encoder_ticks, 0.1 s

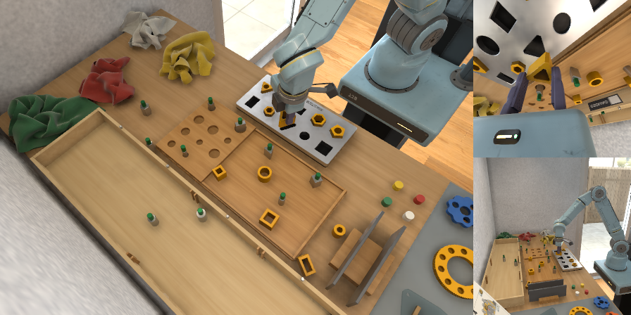R joints 21 24 12 116 -18 47 9, 489 -90 88, 0 2 -100, 46 89 1, 39. Torso joints 454. Base. Camera 918 157 737, -35 -36 -87, -68 73 -3
2292,2325,2181,3364,1838,2587,2152,39,454,0,0,2048

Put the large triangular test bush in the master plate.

2298,2329,2173,3408,1850,2532,2168,0,454,0,0,2048
